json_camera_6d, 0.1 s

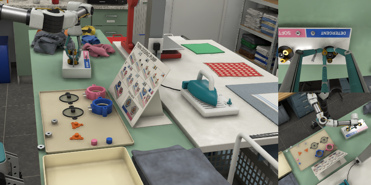R -373 -196 2044, -7 91 40, -34 36 -87, 15, tips 0 -14 199, 13 7 199, -12 7 199. Base. Camera 752, 7 -91 -40
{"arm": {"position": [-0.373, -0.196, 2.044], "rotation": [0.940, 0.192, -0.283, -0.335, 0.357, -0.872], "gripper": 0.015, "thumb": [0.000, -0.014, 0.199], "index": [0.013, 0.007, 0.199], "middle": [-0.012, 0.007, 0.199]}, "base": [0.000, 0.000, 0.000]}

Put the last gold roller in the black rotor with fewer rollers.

{"arm": {"position": [-0.372, -0.195, 2.044], "rotation": [0.940, 0.192, -0.283, -0.336, 0.358, -0.871], "gripper": 0.019, "thumb": [0.000, -0.016, 0.199], "index": [0.014, 0.009, 0.200], "middle": [-0.014, 0.008, 0.199]}, "base": [0.000, 0.000, 0.000]}
